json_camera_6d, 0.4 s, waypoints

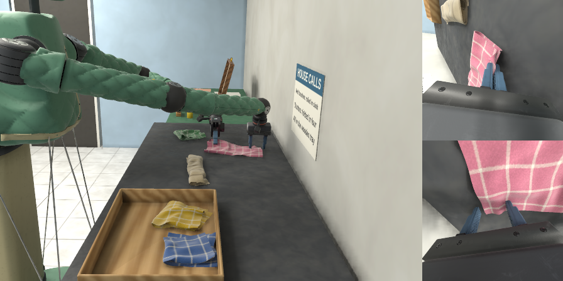R 226 27 1861, -3 87 49, -100 -2 -1, 56. L 21 12 1874, -1 84 -55, -2 55 84, 3. Base. Camera 1431, 2 -96 -29
{"right": {"position": [0.226, 0.027, 1.861], "rotation": [-0.001, 0.485, -0.874, -1.000, -0.024, -0.013], "gripper": 0.056}, "left": {"position": [0.021, 0.012, 1.874], "rotation": [-1.000, -0.019, -0.007, -0.016, 0.548, 0.836], "gripper": 0.003}, "base": [0.000, 0.000, 0.000]}

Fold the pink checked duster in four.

{"right": {"position": [0.230, 0.022, 1.859], "rotation": [0.000, 0.484, -0.875, -1.000, -0.019, -0.011], "gripper": 0.056}, "left": {"position": [0.022, 0.011, 1.874], "rotation": [-1.000, -0.015, -0.005, -0.013, 0.544, 0.839], "gripper": 0.018}, "base": [0.000, 0.000, 0.001]}
